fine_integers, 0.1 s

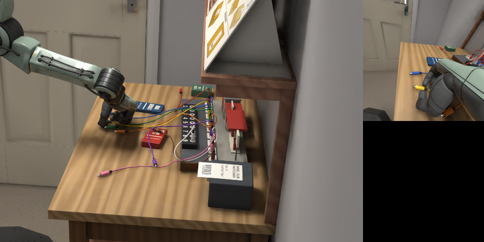R 409 36 -1, -29 24 -93, 65 76 0, 6, tips 22 37 129, 25 71 131, 8 53 90, -13 48 80. Camera 402 -1720 866, 12 89 -44, 99 -11 5
40900,3581,-53,-9638,-26017,-1857,571,2240,3678,12881,2454,7059,13053,821,5258,8982,-1329,4826,7958

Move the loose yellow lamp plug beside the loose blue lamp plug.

40901,3574,-53,-9642,-26021,-1851,30,2238,3948,12878,2447,6559,13054,820,5232,8954,-1334,4860,7928
